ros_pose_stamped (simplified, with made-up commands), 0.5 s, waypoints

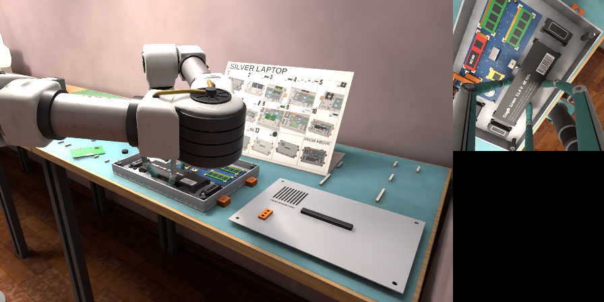R 444 -253 26, 0 0 -100, -100 5 0, 66, tips 0 -46 198, 30 20 199, -31 20 198. Base. Camera -113 -816 418, 76 52 -39, 56 -83 -1
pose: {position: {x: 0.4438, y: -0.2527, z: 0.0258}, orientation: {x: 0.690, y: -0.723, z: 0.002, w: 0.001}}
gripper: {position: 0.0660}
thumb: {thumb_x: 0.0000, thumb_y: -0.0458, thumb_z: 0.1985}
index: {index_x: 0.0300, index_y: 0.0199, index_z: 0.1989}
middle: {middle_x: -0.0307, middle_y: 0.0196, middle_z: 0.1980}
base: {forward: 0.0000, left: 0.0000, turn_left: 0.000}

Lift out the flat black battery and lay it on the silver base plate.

pose: {position: {x: 0.4436, y: -0.2524, z: 0.0473}, orientation: {x: 0.690, y: -0.724, z: 0.001, w: 0.000}}
gripper: {position: 0.0510}
thumb: {thumb_x: 0.0000, thumb_y: -0.0282, thumb_z: 0.1962}
index: {index_x: 0.0276, index_y: 0.0067, index_z: 0.1969}
middle: {middle_x: -0.0278, middle_y: 0.0065, middle_z: 0.1960}
base: {forward: 0.0000, left: 0.0002, turn_left: 0.000}
